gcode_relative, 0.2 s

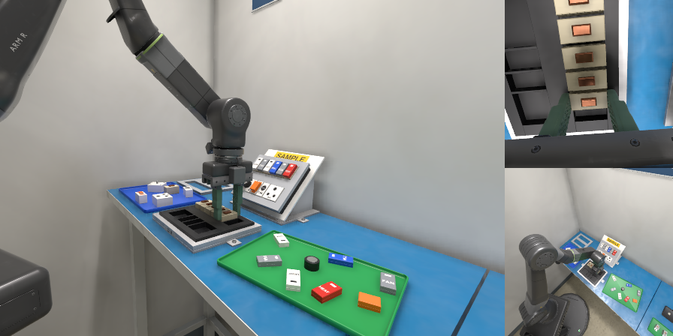R 452 -303 38, 0 0 -100, 90 -43 0, 43. Camera -59 -587 248, 90 40 -17, 41 -91 4

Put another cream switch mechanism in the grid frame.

G91 G1 X0.0 Y0.0 Z0.0 A0.0 B0.0 C0.0 S58.0
